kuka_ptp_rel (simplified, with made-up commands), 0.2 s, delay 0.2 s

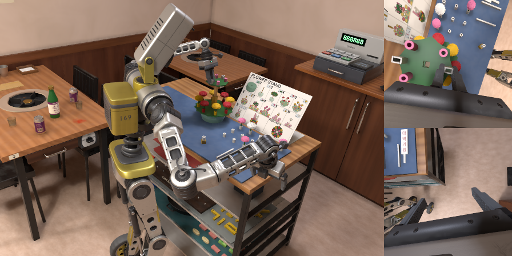R joints -36 72 54 105 91 -87 153, 363 -486 219, 37 21 -91, 49 -87 0, 110. L joints 84 58 -66 83 98 -93 -40, 512 308 268, 14 -32 -94, -92 -40 0, 18. Torso joints 481. Base. Camera -341 -1259 1000, 38 78 -51, 92 -40 7

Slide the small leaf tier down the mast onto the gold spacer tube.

L: PTP_REL {A1 -0.58, A2 0.12, A3 -0.04, A4 0.12, A5 -0.08, A6 0.49, A7 -0.41}
L: GRIP(9.9)
